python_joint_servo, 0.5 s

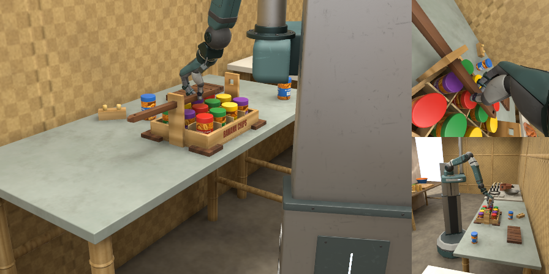R joints -44 61 99 -19 -24, 487 409 142, 23 -12 -97, 46 89 0, 12, tips 16 30 126, 22 58 126, 4 57 125. Torso joints 829. Base. Camera -932 165 572, 92 14 -37, 14 -99 -1
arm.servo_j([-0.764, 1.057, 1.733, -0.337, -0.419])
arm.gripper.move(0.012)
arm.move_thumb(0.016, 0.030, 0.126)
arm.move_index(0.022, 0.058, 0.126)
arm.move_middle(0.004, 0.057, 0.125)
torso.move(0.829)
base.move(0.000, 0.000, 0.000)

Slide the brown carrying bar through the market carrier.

arm.servo_j([-0.720, 1.068, 1.676, -0.279, -0.518])
arm.gripper.move(0.000)
arm.move_thumb(0.016, 0.055, 0.118)
arm.move_index(0.021, 0.047, 0.121)
arm.move_middle(0.005, 0.048, 0.120)
